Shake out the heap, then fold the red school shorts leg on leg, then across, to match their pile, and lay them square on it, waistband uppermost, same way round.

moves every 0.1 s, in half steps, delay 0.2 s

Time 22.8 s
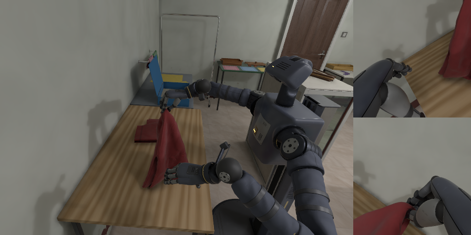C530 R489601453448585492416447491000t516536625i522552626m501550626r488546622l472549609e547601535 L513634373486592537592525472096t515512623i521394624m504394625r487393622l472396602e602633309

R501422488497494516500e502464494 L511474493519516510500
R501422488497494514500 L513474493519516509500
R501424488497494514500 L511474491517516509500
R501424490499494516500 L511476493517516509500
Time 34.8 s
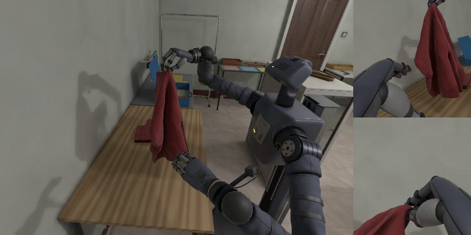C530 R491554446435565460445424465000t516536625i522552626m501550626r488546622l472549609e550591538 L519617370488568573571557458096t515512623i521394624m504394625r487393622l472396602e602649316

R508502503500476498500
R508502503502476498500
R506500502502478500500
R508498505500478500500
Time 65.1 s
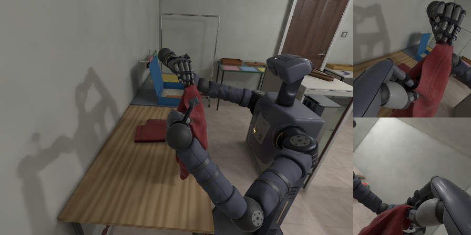C530 R516563436531571437531429436000t518537625i522552626m502548625r488546622l472549609e540596515 L515589405555548568574511433000t513460624i522449626m503450625r488453622l472451609e557627335

R490506516500516500500e504518526 L488480498490488518500
R490506516500516500500 L490480498490488518500
R490506516500516500500 L490480498492486518500
R490504516500514500500 L490480500492486518500
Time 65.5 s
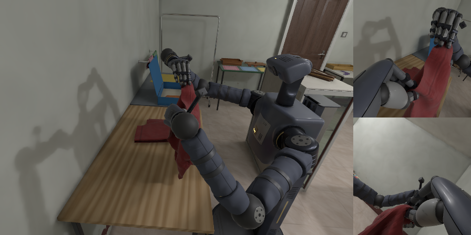C530 R513565439523571433523429433000t518537625i522552626m502548625r488546622l472549609e541599521 L511585405542560568577516439000t513460624i522449626m503450625r488453622l472451609e556622334

R490506516500514500500 L490480502488486516500
R490508514500512500500 L490478502486486512500
R488506516500512498500 L490478504486486510500
R488506514502510500500 L490480504486484510500
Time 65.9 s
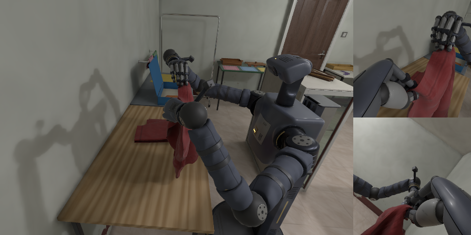C530 R510567442516571431516429431000t517537625i522552626m502548625r488546622l472549609e543602526 L508581405527569567581521446000t513460624i522449626m503450625r488453622l472451609e556617333

R490506514502510500500 L490480506486484510500
R492506512500510500500 L490478506486484510500
R490508514500512500500 L490478508486484510500
R488508516500512500500 L490478510486484510500
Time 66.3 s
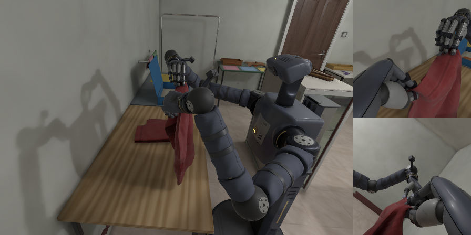C530 R507568445511571430510430430000t517537625i522552626m502548625r488546622l472549609e544603530 L505577406514578561586521453000t513460624i522449626m502450625r488453622l472451609e555610334

R490506514500510500500 L492478512486484512500
R490506512500510500500 L492478514486484512500
R492506512500512500500 L492478514486484510500
R490506512500512500500 L490478514486484510500
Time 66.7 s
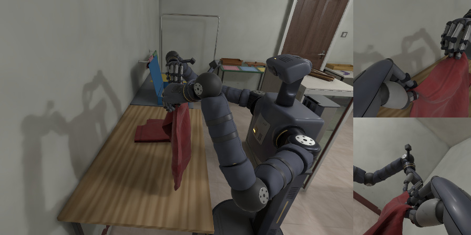C530 R505570448505571430505430429000t517537625i522552626m502548625r488546622l472549609e546605534 L502573408501584554589524461000t513460624i522449626m502450625r488453622l472451609e554603336

R490506514500510500500 L490478516486484510500
R490508514500510500500 L492478518486484510500
R490508512500512500500 L492476518486484510500
R492506510500512500500e512498522 L492476518486484510500
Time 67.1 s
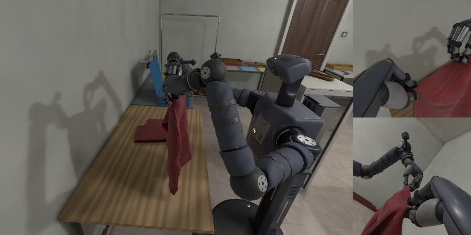C530 R502572451499571429499429429000t517537625i523552626m502548625r488546622l472549609e548606537 L500569411489589544591527469000t513460624i522449626m502450625r488453622l472451609e552596339

R492506512500510500500 L492476520486484510500
R492506512500510500500 L492476522486484512500
R490508512500512500500 L492478524484484510500
R490506512500512500500 L490478524486484510500
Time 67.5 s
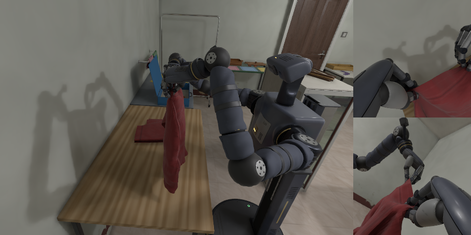C530 R500574453493571430493429430000t517537625i523552626m502548625r488546622l472549609e550606541 L497564415477592532592531477000t513459624i522449626m502450625r488453622l472451609e550588344

R492508510500510500500 L492476524486484510500
R492506510500510500500 L492476524486484510500
R492506510500512498500 L492476526486484512500
R492506510500512500500 L492478526486486510500
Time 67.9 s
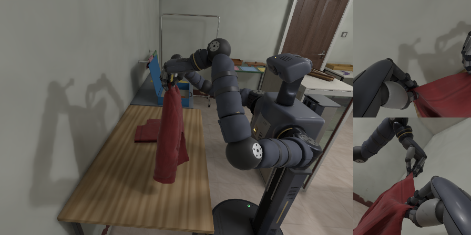C530 R497575455488571430488429431000t517537625i523552626m502548625r488546622l472549609e552608545 L495559420468593519592535484000t513459624i522449626m502450625r488453622l472451609e549580352

R494506508500510500500 L494478526486486510500
R494506508500508500500 L494482522488488508500
R496504504 L498486514492492506500
R498502502502504500500 L498492506496494504500
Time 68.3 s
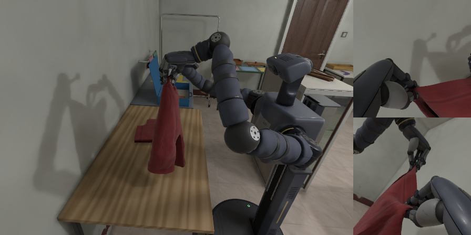C530 R495577457482571431482429432000t517537625i523552626m502548625r488546622l472549609e554608547 L493555425460591506591541490000t513459624i522449626m502450625r488453622l472451609e549573359

L500494502
hold
L502498500
hold
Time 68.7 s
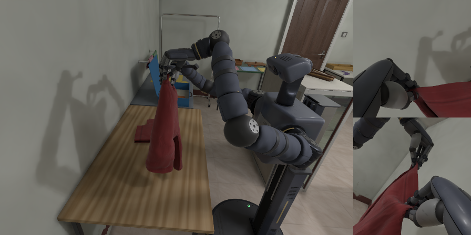C530 R495577457481571432481430432000t517537625i523552626m502548625r488546622l472549609e554608548 L492554426458591503590542492000t513459624i522449626m502450625r488453622l472451609e549572361

hold
hold
hold
hold
